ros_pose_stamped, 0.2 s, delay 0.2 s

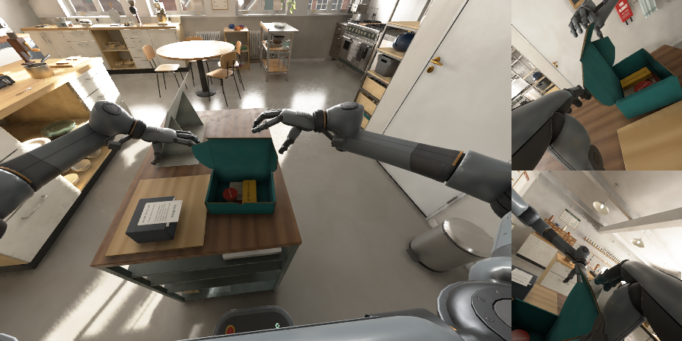R 561 -89 1096, 11 64 -76, 26 72 64, 96, tips 17 -9 123, 29 102 125, 6 103 125, -18 103 121. L 622 234 992, 2 -17 -99, -23 96 -17, 96, tips 17 37 106, 32 -130 106, 6 -131 107, -20 -130 104. Base. Camera 131 -7 1413, 69 -6 -73, -9 -100 0
right_pose: {position: {x: 0.5613, y: -0.0893, z: 1.0957}, orientation: {x: 0.143, y: 0.928, z: 0.344, w: 0.004}}
right_gripper: {position: 0.0956}
right_thumb: {thumb_x: 0.0169, thumb_y: -0.0095, thumb_z: 0.1229}
right_index: {index_x: 0.0287, index_y: 0.1022, index_z: 0.1248}
right_middle: {middle_x: 0.0056, middle_y: 0.1031, middle_z: 0.1248}
right_ring: {ring_x: -0.0176, ring_y: 0.1030, ring_z: 0.1214}
left_pose: {position: {x: 0.6225, y: 0.2341, z: 0.9924}, orientation: {x: -0.116, y: 0.990, z: -0.085, w: 0.001}}
left_gripper: {position: 0.0960}
left_thumb: {thumb_x: 0.0169, thumb_y: 0.0367, thumb_z: 0.1065}
left_index: {index_x: 0.0318, index_y: -0.1300, index_z: 0.1061}
left_middle: {middle_x: 0.0056, middle_y: -0.1308, middle_z: 0.1071}
left_ring: {ring_x: -0.0205, ring_y: -0.1305, ring_z: 0.1038}
base: {forward: 0.0000, left: 0.0000, turn_left: 0.000}

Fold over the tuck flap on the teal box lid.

right_pose: {position: {x: 0.5633, y: -0.0877, z: 1.0946}, orientation: {x: 0.133, y: 0.930, z: 0.343, w: 0.001}}
right_gripper: {position: 0.0954}
right_thumb: {thumb_x: 0.0170, thumb_y: -0.0097, thumb_z: 0.1234}
right_index: {index_x: 0.0283, index_y: 0.1033, index_z: 0.1247}
right_middle: {middle_x: 0.0056, middle_y: 0.1033, middle_z: 0.1248}
right_ring: {ring_x: -0.0177, ring_y: 0.1032, ring_z: 0.1214}
left_pose: {position: {x: 0.6218, y: 0.2348, z: 0.9927}, orientation: {x: -0.117, y: 0.989, z: -0.086, w: 0.002}}
left_thumb: {thumb_x: 0.0170, thumb_y: 0.0369, thumb_z: 0.1064}
left_index: {index_x: 0.0315, index_y: -0.1295, index_z: 0.1067}
left_ring: {ring_x: -0.0205, ring_y: -0.1303, ring_z: 0.1040}
base: {forward: 0.0001, left: 0.0000, turn_left: 0.000}
